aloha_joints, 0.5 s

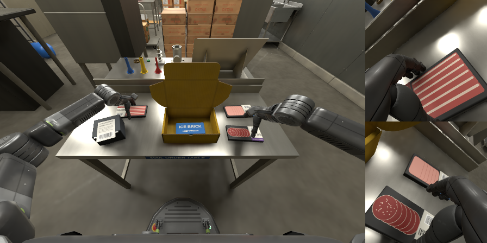R joints 61 73 -62 123 51 -70 56, 451 -313 82, 0 0 -100, 100 -6 0, 96, tips 15 -12 123, 21 106 124, 4 106 125, -13 107 122, -28 104 102. L joints 65 47 -67 82 49 -59 39, 614 303 14, 0 0 -100, -100 -4 0, 96, tips 15 10 123, 21 -104 124, 3 -106 125, -13 -106 122, -28 -104 102. Torso joints 280. Base. Head 0 47. Camera 96 0 526, 64 0 -76, 0 -100 0
[1.140, 0.825, -1.161, 1.424, 0.854, -1.036, 0.689, 1.00, 0.015, 0.010, 0.123, 0.021, -0.104, 0.124, 0.003, -0.106, 0.125, -0.013, -0.106, 0.122, -0.028, -0.104, 0.102, 1.067, 1.266, -1.081, 2.141, 0.892, -1.229, 0.973, 1.00, 0.015, -0.012, 0.123, 0.021, 0.106, 0.124, 0.004, 0.106, 0.125, -0.013, 0.107, 0.122, -0.028, 0.104, 0.102, 0.280, 0.000, 0.000, 0.000, -0.001, 0.819]

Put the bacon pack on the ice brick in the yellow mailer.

[1.140, 0.823, -1.161, 1.421, 0.858, -1.036, 0.685, 0.83, 0.015, 0.007, 0.124, 0.021, -0.100, 0.126, 0.004, -0.098, 0.125, -0.013, -0.096, 0.122, -0.028, -0.099, 0.105, 1.067, 1.265, -1.081, 2.141, 0.892, -1.229, 0.973, 1.00, 0.015, -0.012, 0.123, 0.021, 0.106, 0.124, 0.004, 0.106, 0.125, -0.013, 0.107, 0.122, -0.028, 0.104, 0.102, 0.280, 0.000, 0.000, 0.000, 0.001, 0.817]
